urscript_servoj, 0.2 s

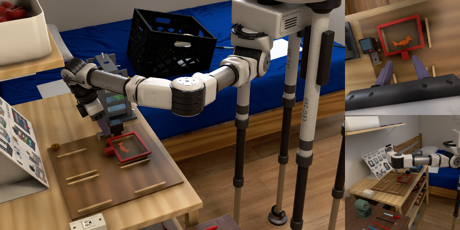R joints -23 95 88 89 73 101 123, 702 -195 115, -25 6 -97, 20 98 1, 48. Torso joints 601. Base. Camera 1178 928 878, -47 -71 -52, -81 58 -5
servoj([-0.4020, 1.6599, 1.5351, 1.5619, 1.2678, 1.7614, 2.1504])
rq_move(143)
set_torso([0.601])
set_base([0.000, 0.000, 0.0000])

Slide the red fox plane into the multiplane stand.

servoj([-0.4123, 1.6340, 1.5587, 1.5771, 1.2987, 1.7293, 2.1460])
set_base([0.000, 0.000, 0.0001])
